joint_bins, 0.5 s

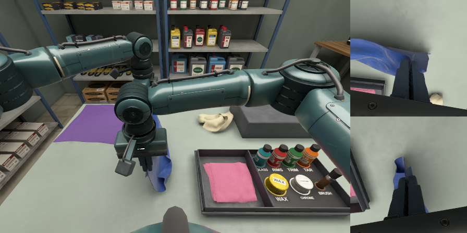R joints 95 3 -94 101 94 -86 93, 340 75 182, 1 1 -100, -9 100 0, 3. L joints 99 19 -96 68 98 -90 -47, 563 104 221, 1 1 -100, 100 -9 1, 3. Torso joints 428. Base. Head 0 40. Camera 114 0 546, 77 0 -64, 0 -100 0

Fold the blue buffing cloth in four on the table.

147 142 153 121 151 102 74 7 149 121 137 97 138 101 142 7 128 128 128 128 128 128
